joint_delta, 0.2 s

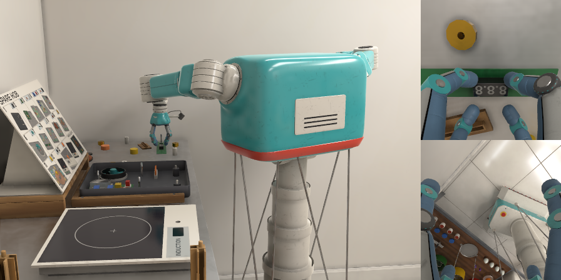R joints 72 77 -68 121 -87 84 81, 391 -302 927, -1 1 -100, -93 37 1, 126, tips 0 -73 123, 72 0 123, 0 72 123, -72 0 123. L joints 77 29 -72 46 -96 82 -125, 608 203 831, 0 0 -100, -92 -38 0, 42, tips 0 28 123, 28 0 123, 0 -28 123, -28 0 123. Torso joints 416. Base. Camera -1135 918 1296, 85 -46 -24, -48 -88 0

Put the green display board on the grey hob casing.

L490488496481496485491501t500500500i500500500m500500500r500500500 B500500500
